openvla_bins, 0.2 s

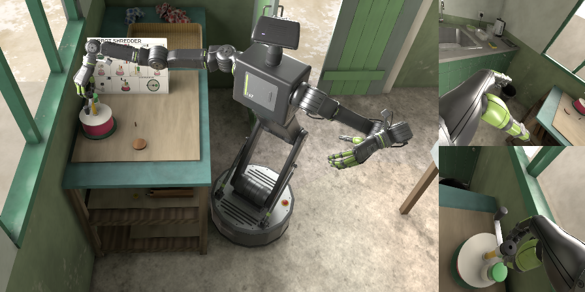R -616 -250 1922, -3 64 76, -53 64 -56, 26, tips 15 26 125, 24 69 126, 7 67 126, -10 40 66, -21 39 60. L 425 8 1472, -77 -2 64, 49 -67 57, 96, tips 15 12 123, 21 -106 124, 4 -106 125, -13 -107 122, -28 -104 102. Base. Camera 1575, 3 -64 -77

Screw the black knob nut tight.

128 128 128 128 133 134 31 128 132 126 128 126 127 128 127 127 128 128 128 128 128 128 128 128 128 128 128 128 255 128 128 128 128 128 128 128 128 128 128 128 128 128 128 128 128 128 128
